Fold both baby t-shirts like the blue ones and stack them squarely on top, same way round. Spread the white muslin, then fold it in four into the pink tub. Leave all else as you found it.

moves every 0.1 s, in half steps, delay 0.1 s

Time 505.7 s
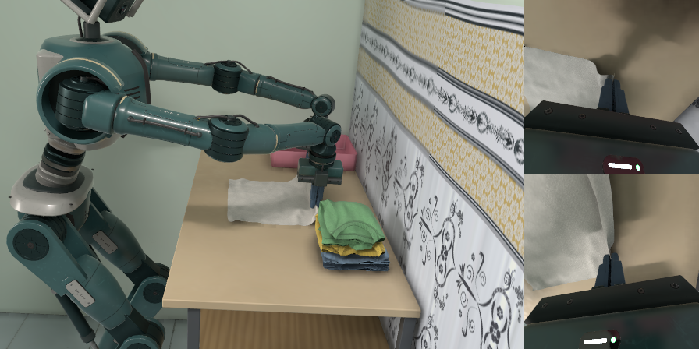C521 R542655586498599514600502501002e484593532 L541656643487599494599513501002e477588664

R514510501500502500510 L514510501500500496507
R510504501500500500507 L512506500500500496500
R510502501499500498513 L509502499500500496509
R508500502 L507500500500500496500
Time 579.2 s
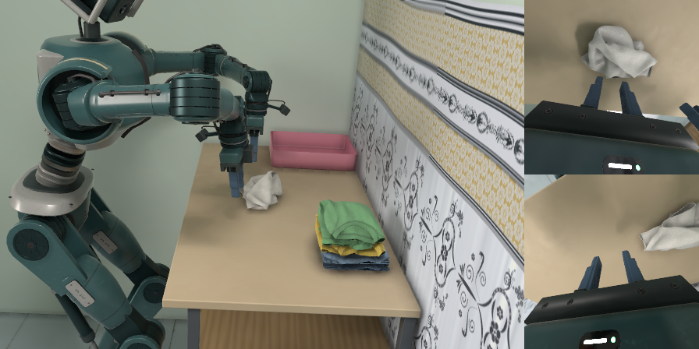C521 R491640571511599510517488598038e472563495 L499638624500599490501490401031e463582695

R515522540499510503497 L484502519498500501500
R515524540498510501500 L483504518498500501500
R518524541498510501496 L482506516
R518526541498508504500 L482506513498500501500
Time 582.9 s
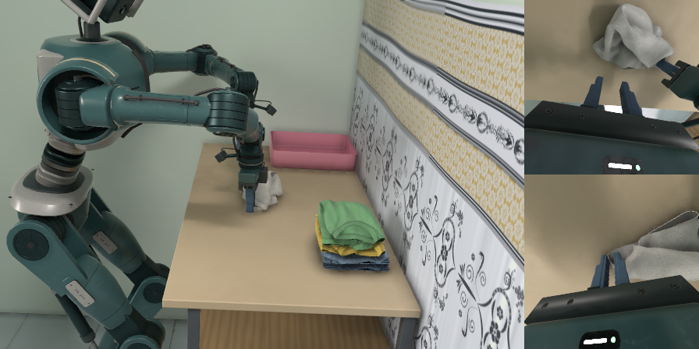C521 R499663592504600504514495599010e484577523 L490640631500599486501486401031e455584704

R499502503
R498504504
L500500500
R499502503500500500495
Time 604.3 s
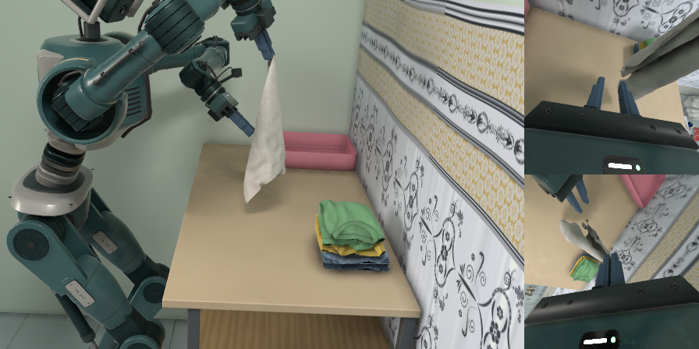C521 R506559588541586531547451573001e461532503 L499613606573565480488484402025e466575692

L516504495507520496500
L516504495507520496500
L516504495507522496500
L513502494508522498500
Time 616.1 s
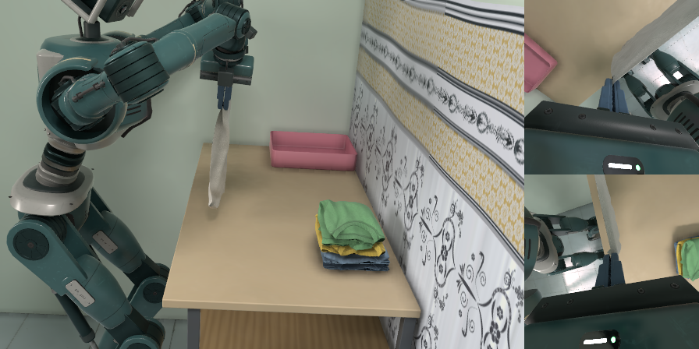C521 R480584562492592538600508501001e449549477 L479585624504600493420499439001e454548697

hold
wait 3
R501500497506502499500 L500500504
R501502497515502498500 L499502505
R500504496521502496500
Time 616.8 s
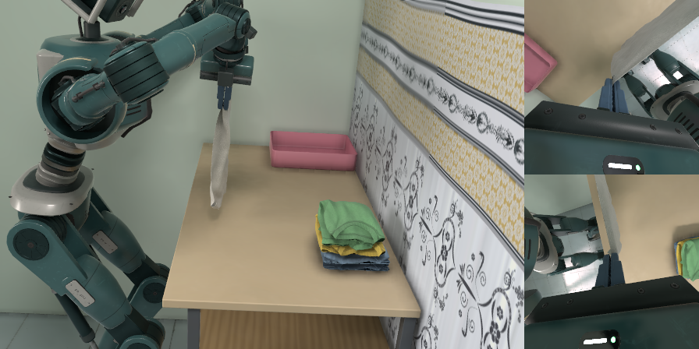C521 R480584562493591542600507501001e448551475 L479586624504600493420499439001e454548697

R500504496521500496500 L499504503
R499504498521500496500e473524475 L499504503
R499504498522500498500 L499504503
R500504500522502498500 L499504503
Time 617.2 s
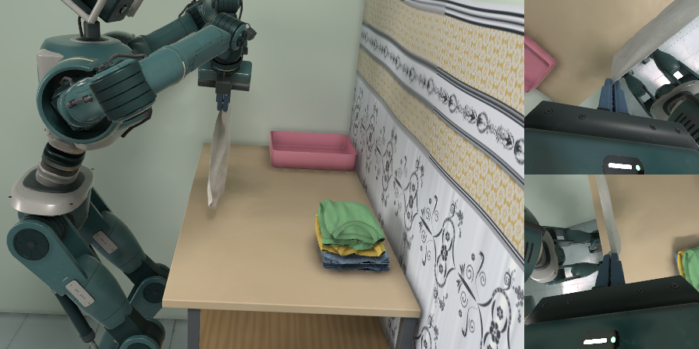C521 R479585562495584554600505501001e444555470 L479586624504600493420499439001e454548697

R500504500522502498500 L498506501
R500502500521500496500 L498506501
R498502501521500496500 L498506501
R498504501521500496500
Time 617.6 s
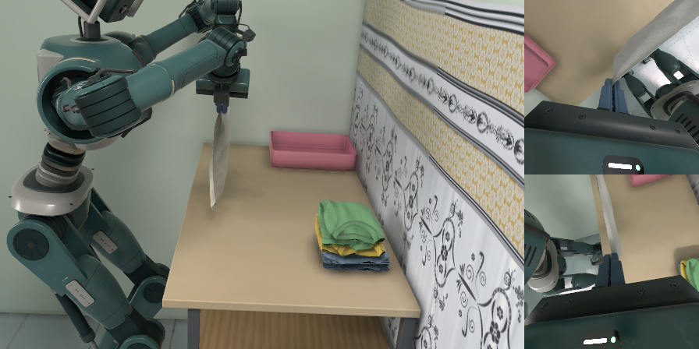C521 R479586563497574567600504501001e439562466 L478587624504600493421499439001e454549697

R500504500522500498500 L498504501
R500502500524502497500 L498504501
R500502500522502498500
R500500500513500499500
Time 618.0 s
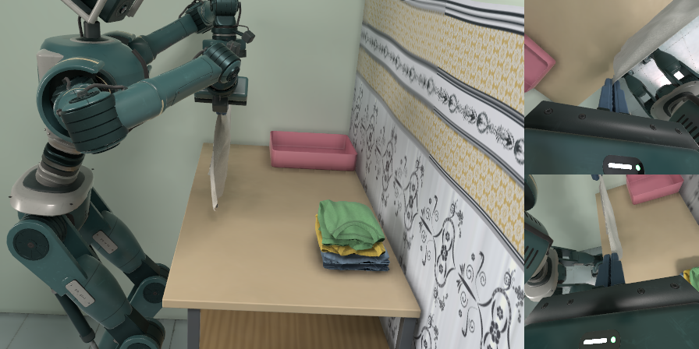C521 R479587563499561580600501501001e433569462 L478588624504600493421499439001e454549697

R500500500504500500500
hold
R500500500
hold
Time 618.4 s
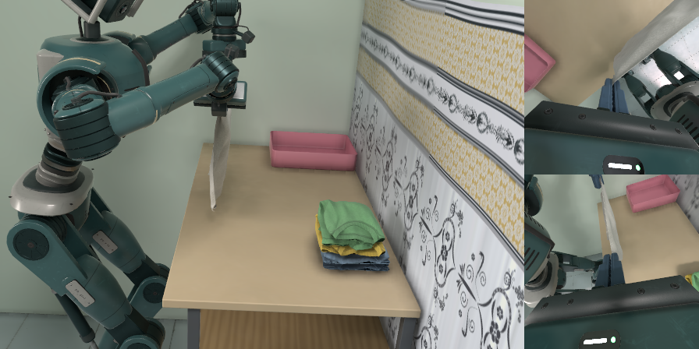C521 R479587563499558582600501501001e432569462 L478588624504600493421499439001e454549697

hold
hold
hold
R493500500 L493498500
R483500499497500499500 L484494500
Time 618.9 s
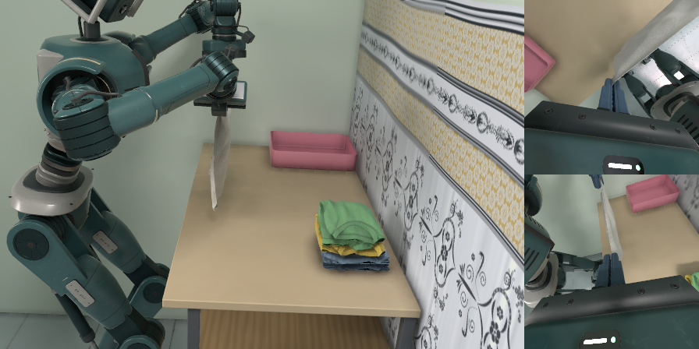C521 R479587563499558582600501501001e432569462 L478588624504600493421499439001e454549697

R480500498 L481492500
R483500499497500499500 L484492500
R487502498 L486494499501498502500e492490502
R489502497496500500500 L487496501
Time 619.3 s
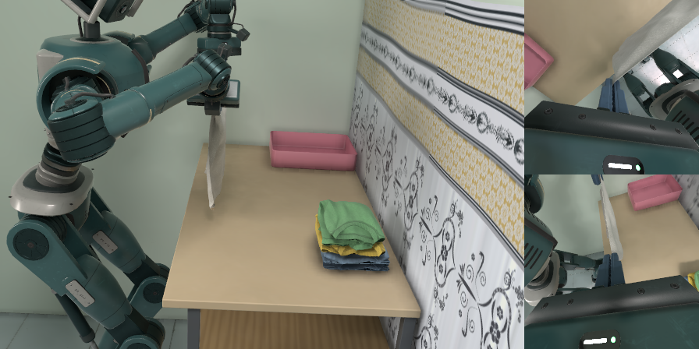C521 R475587563499559581600500501001e430570461 L474587624504600493421499439001e453548698

R490502499 L488498500
R491502501 L491500501
R495502499497500499500 L496500500
R496502498496500500500 L498498501498498501500
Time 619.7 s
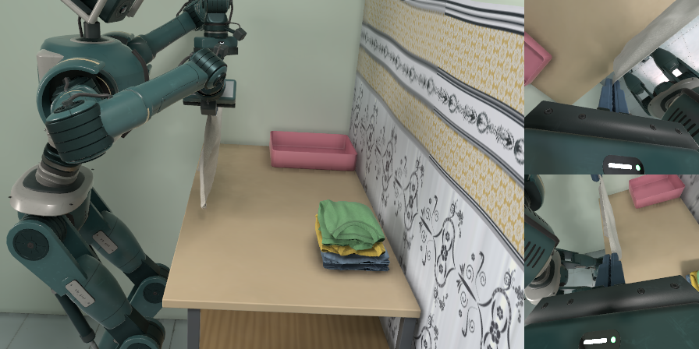C521 R473588563499560580600500501001e430570461 L472587624503600494421499438001e452547698

R499504498 L500502500
R502508499 L501506502
R504512500 L503510501
R506516499 L505514501
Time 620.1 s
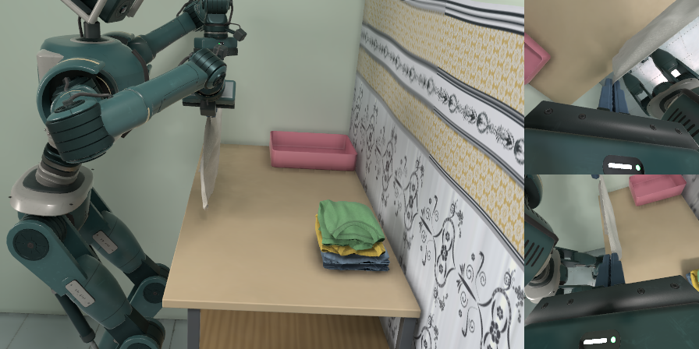C521 R473589563499562579600501501001e430570461 L472587624503600493422498438001e452548698

R506518499 L507518500
R508520498 L507520500
R509520499 L507520500
R509520499 L508520502
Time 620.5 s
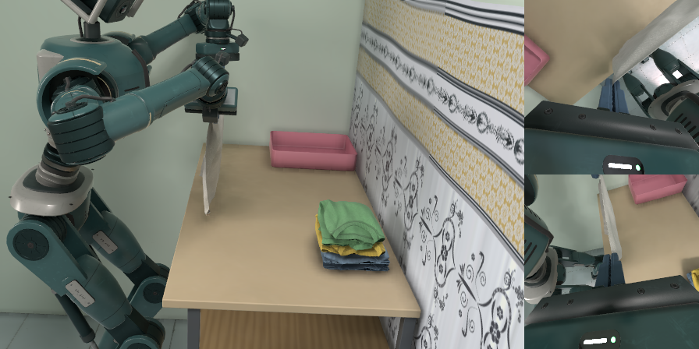C521 R474593563499562579600501501001e430571461 L473591624503600493422498438001e453549699

R512520500 L511518503
R513520499 L513518502
R515520498 L516518500
R518522498 L519520500e503504498
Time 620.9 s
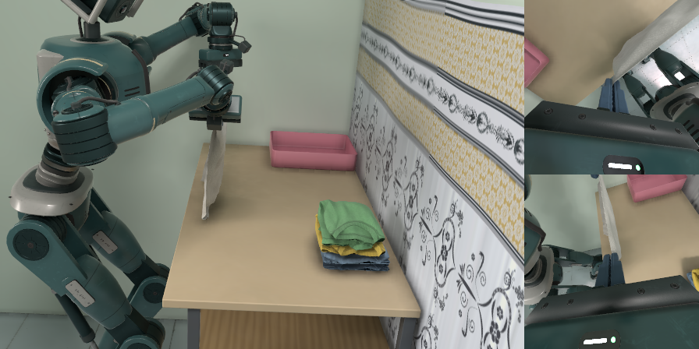C521 R477597563499562579600501501001e432572461 L476595624503600493422498438001e454552699

R522522501 L522522501
R523522500e512494504 L524522502
R525522499 L526522500
R528520499 L528522499
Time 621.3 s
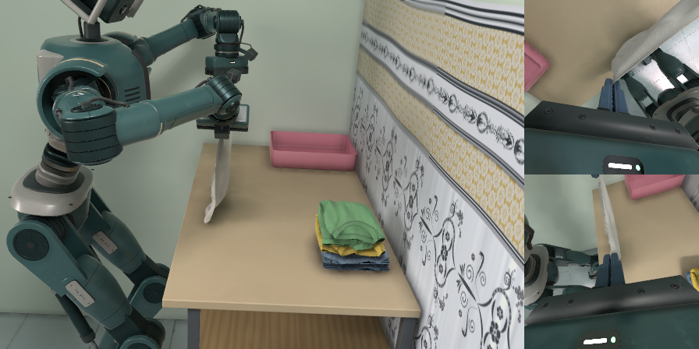C521 R481601563499562579600501501001e434571462 L480600624503600493422498438001e455553698

R529522498 L528522499
R529524498 L529522501
R528524499 L529522501
R528524499 L529524501
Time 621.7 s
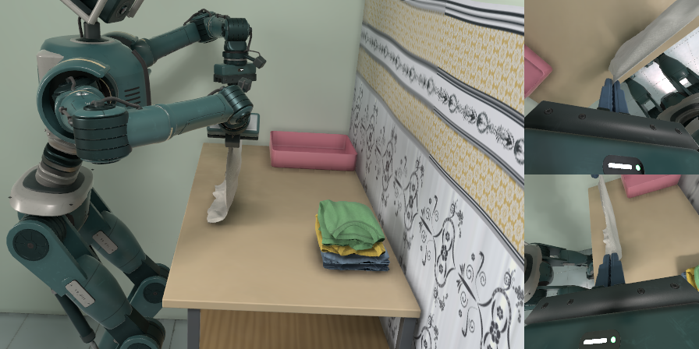C521 R487606563499562579600501501001e438571464 L486604624503600493422498438001e457556697

R528522499 L528522499
R526522500 L525522499
R525522499 L523522500
R523522500 L522522501499498498500
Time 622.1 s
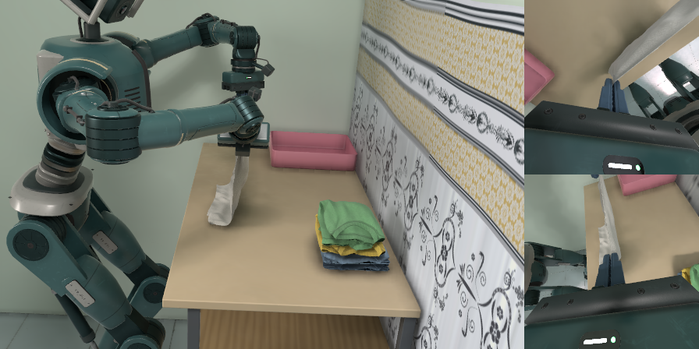C521 R493611563499562579600501501001e442572466 L492609624503600494422498438001e460559696

R522522501 L524522502e503504498
R523522500 L523522500499498498500
R522522498 L523520500501496497500
R522522498 L522520501
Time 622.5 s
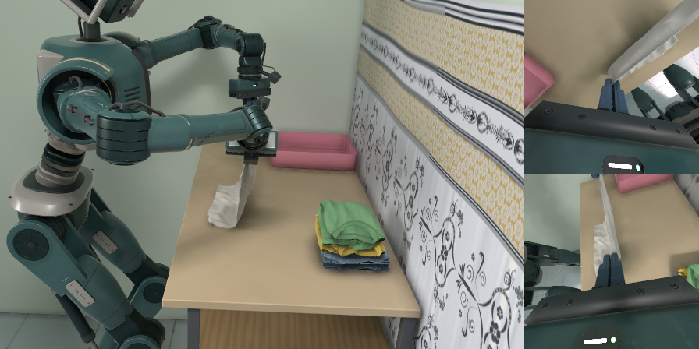C521 R497616563499562579600501501001e445573467 L496614624504600493423499436001e461561695

R522522501 L522522501499498498500
R522522501 L522522501499498498500
R523522500 L522522501
R522522498 L523522500500496500500
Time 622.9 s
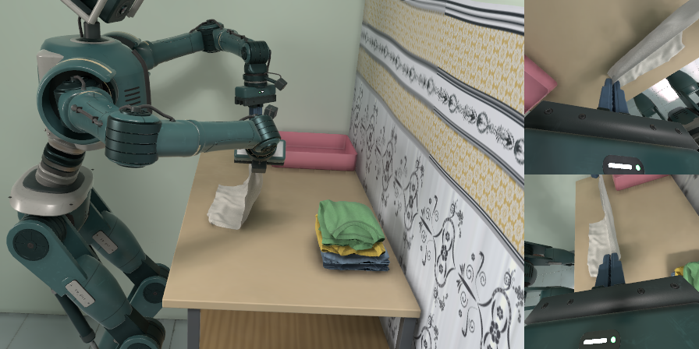C521 R502620563499562579600501501001e449574469 L501619624505600493424500435001e462563694

R522522498e515504509 L523522500499496498500
R523522500e516498511 L522520501499496498500
R522522501e516502511 L522520501
R521520499 L521520499499498498500
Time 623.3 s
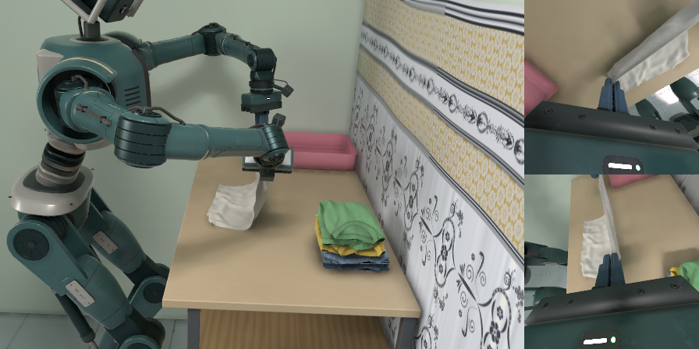C521 R507625563499562579600501501001e453575472 L506624624506600493426500433001e464566692

R513512499 L513512499
R504504500
hold
hold
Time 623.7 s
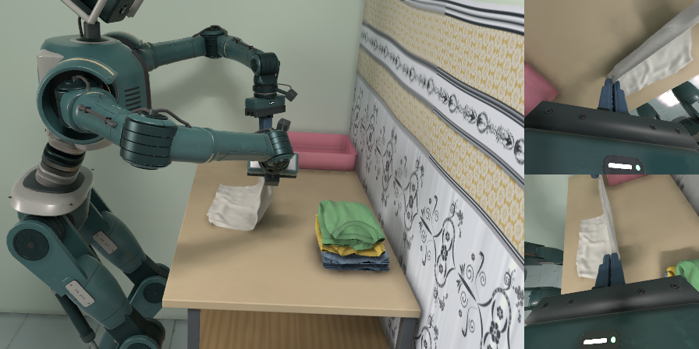C521 R509627563499562579600501501001e454576473 L508625624507600493426500433001e465567692

hold
hold
hold
R499498498
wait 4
R504506500499502498500 L510510501502498499500
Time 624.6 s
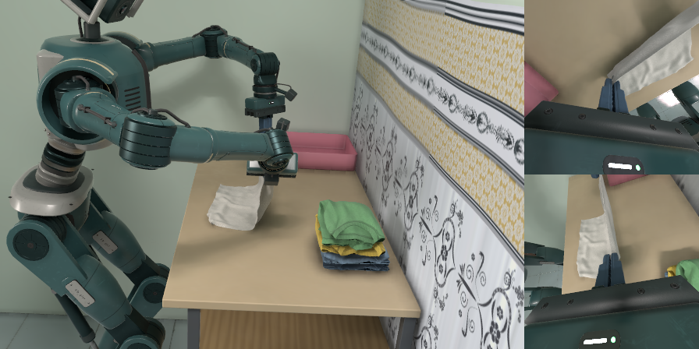C521 R509627563499562579600501501001e454576473 L508625624507600493426500433001e465567692

R509514499496502498500 L519520500
R509518499495502499500 L522526501499498498500
R506516499495504499500 L519522500499498498500
R503514501496504498500 L514520501501496497500
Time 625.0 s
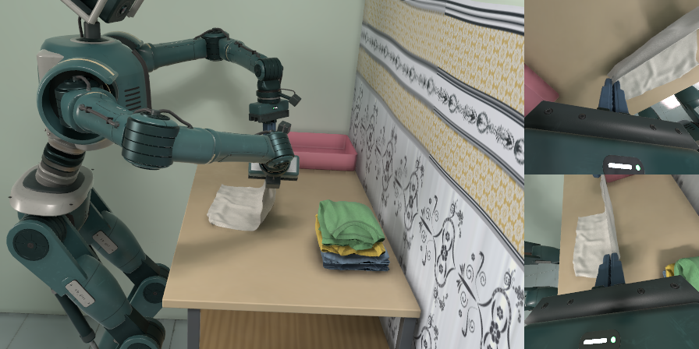C521 R510629563500564577600500500001e455576473 L511629624508599493427501432001e466569691

R502514499496502498500 L512518500501498497500
R502514499495502499500 L509518499498498497500
R500512500495504499500 L504516500498498497500
R497510502495502496500 L498514501500498496500
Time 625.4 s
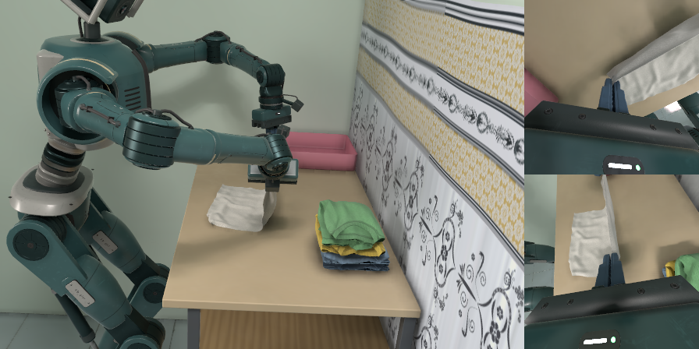C521 R510632563503566575600498498001e455576474 L514633624510599493428502431001e467571690

R494510501497502495500 L494512501501500495500
R489510502496502493500 L489510505500502493500e491494512
R483510503494502494500 L484510505500502493500
R480508505495502496500 L480508505500502493500
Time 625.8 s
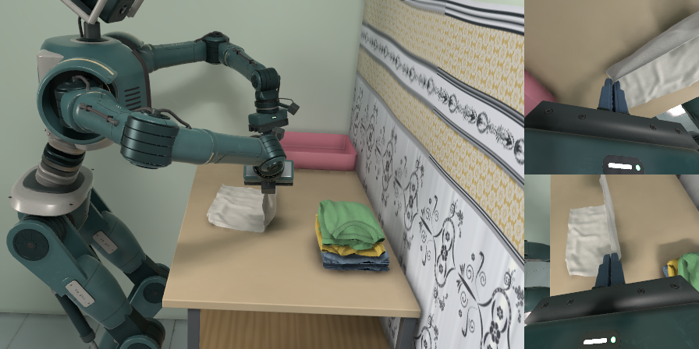C521 R509635564507568573600494496001e455576473 L512636625514599493428506431001e466571691

R477508505497502495500 L475508506
R474508504497502495500 L474508507500502496500
R471508506497502495500 L474508507500500493500
R471508506495502496500 L474508507500500493500
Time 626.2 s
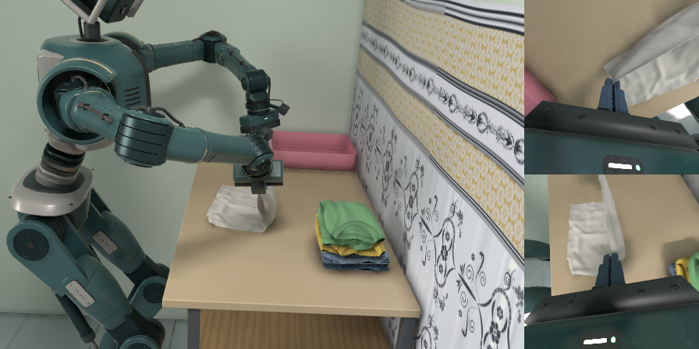C521 R504636565510570571599490495001e453575472 L507637626518598493427509432001e463571695

R473510505495502496500 L472508508500502493500
R476510503496502493500 L474510507501502495500
R476512503496502493500 L476510507501502495500
R479512504495502496500 L480512505501502495500
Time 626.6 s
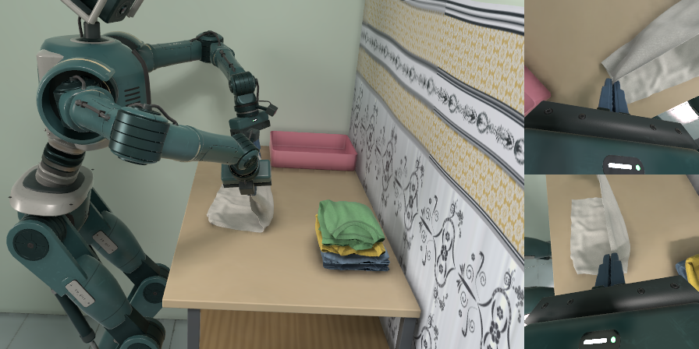C521 R498638566514571569599486494001e451573471 L501639627523597494427513432001e461572698

R480512503495502496500 L482512504500502493500
R480514503496500493500 L482514504500500493500
R480514503496500493500e494506494 L482514504500500493500
R480514503496502493500 L482514504501502495500
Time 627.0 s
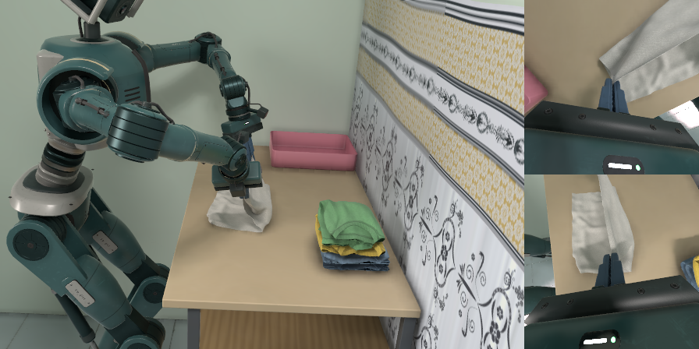C521 R494641567517572567598482494001e450572470 L497642628528596494428516433001e459573701

R482516502496502493500 L482514504501502495500
R483516503496502493500e499510498 L482516504500502493500
R482518504497500495500e498516497 L483518506500502493500
R482518502497500495500 L484518505500500493500
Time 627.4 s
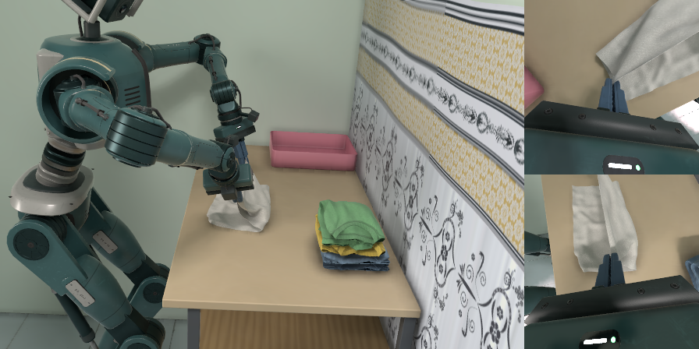C521 R490644568521573564597477494001e450574470 L493645629532595494427520434001e457575702

R482520502496502493500 L483518503501500495500
R482520502494502494500 L483520503501502495500
R485518502496502493500 L483518503500502493500
R491510501
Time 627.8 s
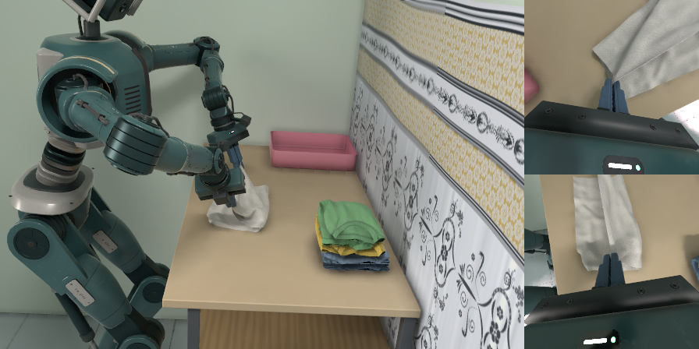C521 R486648569525574562596473494001e449577469 L490649629536593494428524435001e457577703

hold
L500500500
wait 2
R497504499 L498504501
R495508499497500499500 L494506501501500497500
